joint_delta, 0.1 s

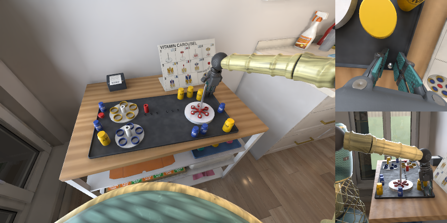R joints 106 22 63 80 105 65 -59, 897 -33 829, 13 6 -99, 92 37 14, 25. Torso joints 522. Camera 128 23 1372, 67 20 -71, 29 -96 0

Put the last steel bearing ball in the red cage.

R502505498511498498505500
